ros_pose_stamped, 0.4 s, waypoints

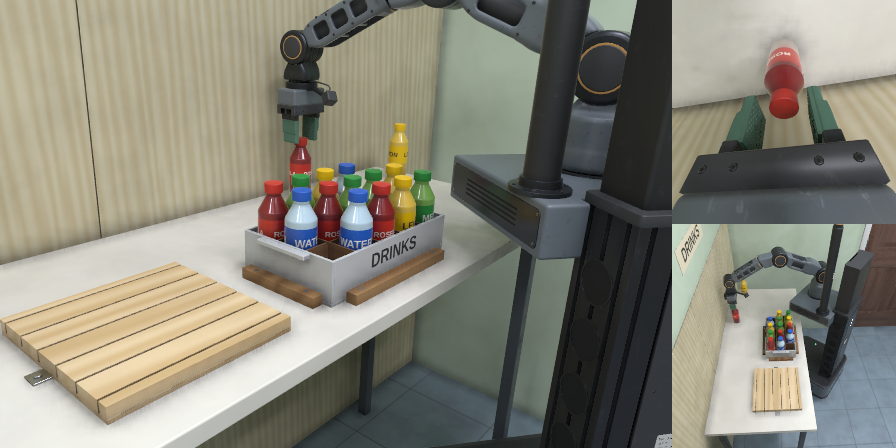R 477 431 150, 0 0 -100, -61 79 0, 48. Base. Camera -778 630 388, 92 -21 -33, -21 -98 4
pose: {position: {x: 0.4771, y: 0.4310, z: 0.1496}, orientation: {x: -0.321, y: 0.947, z: -0.001, w: 0.001}}
gripper: {position: 0.0480}
base: {forward: 0.0000, left: 0.0000, turn_left: 0.000}

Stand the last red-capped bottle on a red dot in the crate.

pose: {position: {x: 0.4771, y: 0.4310, z: 0.1356}, orientation: {x: -0.320, y: 0.947, z: 0.002, w: 0.001}}
gripper: {position: 0.0420}
base: {forward: 0.0002, left: 0.0000, turn_left: 0.000}
